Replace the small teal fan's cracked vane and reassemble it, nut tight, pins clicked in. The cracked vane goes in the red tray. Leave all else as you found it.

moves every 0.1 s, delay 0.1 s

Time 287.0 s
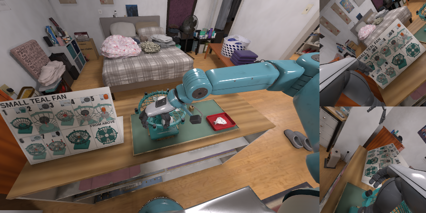C546 R494589310491600501401491505061t516504623i524580625m506581625e594535310 L383558255500600500526500403096t515512623i521394624m504394625e375567190 E486546

R500487500
R500478500
R500471500t500503500e502482497
R502470500500501500500
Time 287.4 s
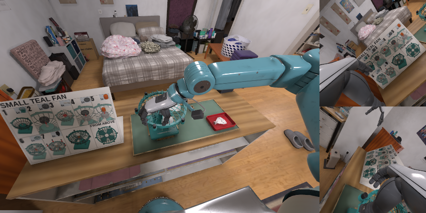C546 R494583311491600501401491505054t515512625i524580625m506581625e594533310 L383558255500600500526500403096t515512623i521394624m504394625e375567190 E486546

R506476500500503500500
R514484502499507499500
R523490504499511498500
R534492504499516498500
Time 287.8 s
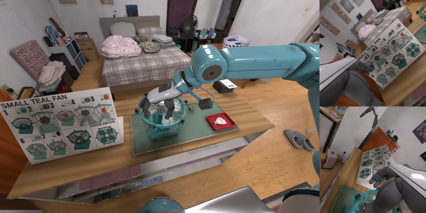C546 R498574311492600501401492512052t516513624i524580625m506581625e597528307 L383559255500600500526500403096t515512623i521394624m504394625e375568190 E486546

R544492505499520498500
R550491506499523497500
R552492507499525497500
R551491507499524497500
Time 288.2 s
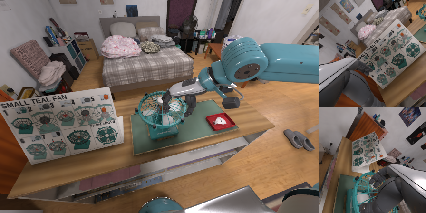C546 R517571314495600501409495541052t516513624i524580625m506581625e611528296 L383559255500600500526500403096t515512623i521394624m504394625e375568190 E486546

R548492507498523497500
R540493505498519497500
R529495504499514497500
R518497503500509498500
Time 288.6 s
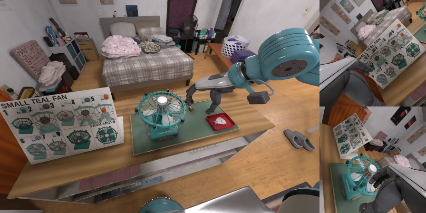C546 R535567317498600500426499567052t516513624i524580625m506581625e623532282 L383559255500600500526500403096t515512623i521394624m504394625e375568190 E486546

hold
hold
hold
hold
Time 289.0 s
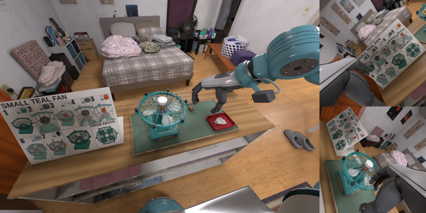C546 R539567317500600501430499571052t516513624i524580625m506581625e625533279 L383559255500600500526500403096t515512623i521394624m504394625e375568190 E486546

hold
hold
hold
hold
